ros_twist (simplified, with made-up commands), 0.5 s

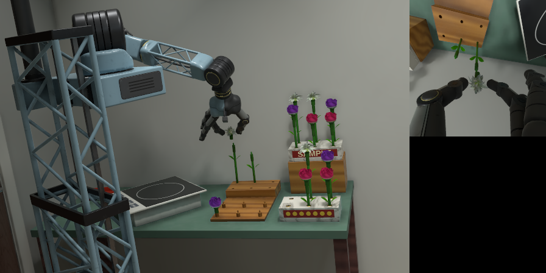R 607 106 255, 38 35 -85, -64 77 3, 40, tips 0 -33 176, 30 105 171, 0 30 178, -30 105 171. Camera -715 -1321 666, 63 75 -21, 74 -66 -13

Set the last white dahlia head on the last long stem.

twist: {linear: {x: 0.031, y: 0.014, z: -0.019}, angular: {x: 0.00, y: 0.00, z: 0.36}}
gripper: {position: 0.027}
thumb: {thumb_x: 0.000, thumb_y: 0.000, thumb_z: 0.000}
index: {index_x: 0.000, index_y: 0.000, index_z: 0.000}
middle: {middle_x: 0.000, middle_y: -0.002, middle_z: 0.000}
ring: {ring_x: 0.000, ring_y: 0.000, ring_z: 0.000}
